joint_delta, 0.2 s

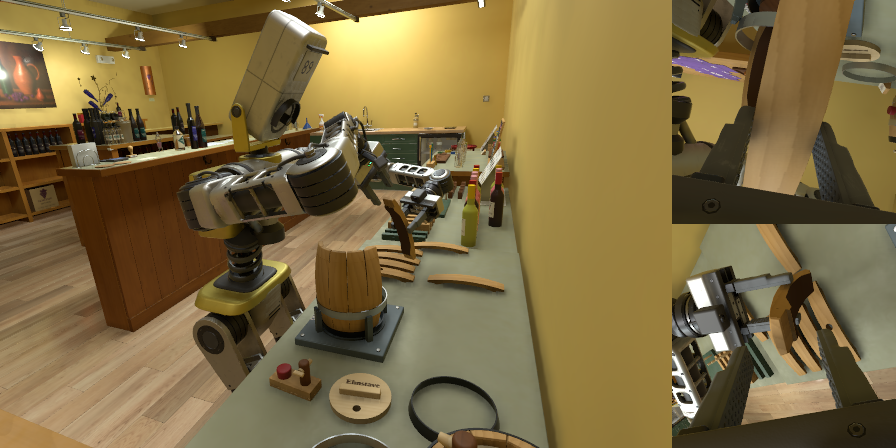R joints 102 17 -74 122 82 -72 -44, 317 103 335, 27 57 -78, -33 -70 -63, 50. L joints 64 65 -69 99 143 -84 -88, 354 181 221, -39 -81 -44, 90 -43 0, 44. Torso joints 424. Base. Camera 557 -791 554, -36 88 -31, 93 37 -5

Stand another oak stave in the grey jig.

R495485473484478520502500 L501500501500501499501490 T499
